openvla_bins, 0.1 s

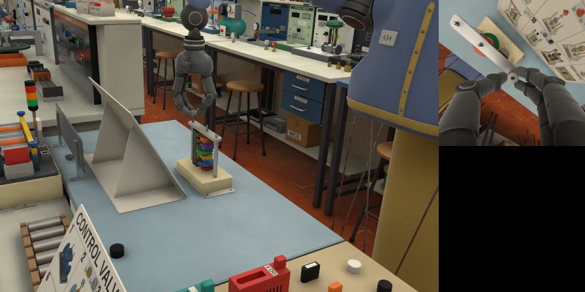R -76 -110 1266, -3 93 37, -93 -16 33, 13, tips 0 -20 176, 15 16 178, -15 16 178. Base. Camera 567, 3 -93 -37

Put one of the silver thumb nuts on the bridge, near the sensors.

128 129 128 128 128 128 0 128 128 128 128 128 128 128 128 128 128 128 128
